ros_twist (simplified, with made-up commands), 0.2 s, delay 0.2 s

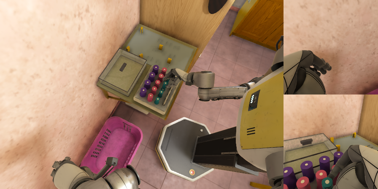R 408 -188 140, 42 37 -83, 67 -74 1, 9, tips 16 32 134, 17 66 135, 7 48 68, -11 46 60. L 579 345 380, 0 0 -100, -100 0 0, 104, tips 9 10 133, 25 -112 135, 6 -113 135, -11 -113 131. Base. Camera 426 245 950, 10 -36 -93, -93 -35 3

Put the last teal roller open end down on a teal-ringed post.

right_twist: {linear: {x: 0.004, y: 0.002, z: -0.046}, angular: {x: -0.33, y: 0.37, z: 0.00}}
right_gripper: {position: 0.000}
right_thumb: {thumb_x: 0.000, thumb_y: 0.000, thumb_z: 0.000}
right_index: {index_x: 0.000, index_y: 0.000, index_z: 0.000}
right_middle: {middle_x: 0.000, middle_y: 0.000, middle_z: 0.000}
right_ring: {ring_x: 0.000, ring_y: 0.000, ring_z: 0.000}
left_twist: {linear: {x: 0.002, y: 0.000, z: -0.001}, angular: {x: 0.00, y: 0.00, z: 0.00}}
left_gripper: {position: 0.104}
left_thumb: {thumb_x: 0.000, thumb_y: 0.000, thumb_z: 0.000}
left_index: {index_x: 0.000, index_y: 0.000, index_z: 0.000}
left_middle: {middle_x: 0.000, middle_y: 0.000, middle_z: 0.000}
left_ring: {ring_x: 0.000, ring_y: 0.000, ring_z: 0.000}
cmd_vel: {linear: {x: 0.000, y: 0.000}, angular: {z: 0.00}}
